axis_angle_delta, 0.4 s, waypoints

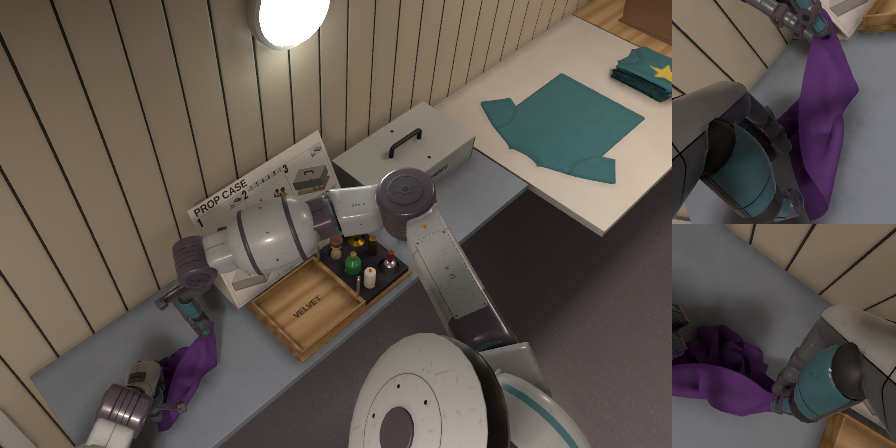R 761 -25 931, -42 0 -91, 91 1 -42, 0, tips 21 49 154, 27 64 155, 6 58 153. L 711 145 874, 1 0 -100, -87 50 -1, 46, tips 21 -25 153, 30 -91 155, 6 -92 155. Base. Camera -5 272 2230, 46 -44 -77, -68 -73 0

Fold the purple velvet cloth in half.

right position: 0.0 0.0 0.0; thumb: 0.4 2.8 -1.1; index: 0.1 -2.0 -0.8; middle: 0.1 -0.6 -0.3
left position: 0.2 -0.7 -5.2; rotation: -0.33 0.72 0.61 0.6; gripper: 4.6; thumb: 0.0 0.0 0.0
base: 0.0 0.0 0.0
